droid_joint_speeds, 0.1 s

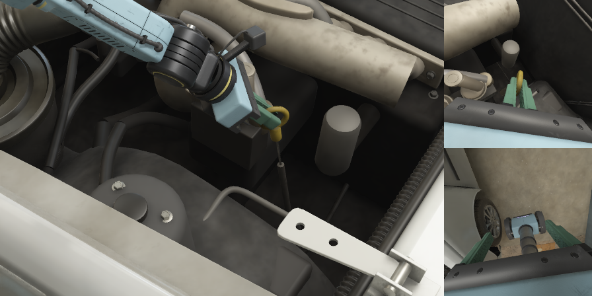R joints 103 12 -85 89 -78 97 -102, 421 5 1098, 0 0 -100, 0 -100 0, 110. L joints -14 90 -29 65 78 -13 46, 330 807 836, 48 45 -75, 73 -68 6, 9. Torso joints 289. Camera 652 181 1736, -32 49 -82, 82 57 2

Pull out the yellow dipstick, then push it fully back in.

[0.00, 0.00, 0.00, -0.01, 0.00, 0.00, -0.01, 0.00, 0.62, -0.72, 0.13, -0.60, -0.08, -0.25, -0.87, 1.00, 0.000]
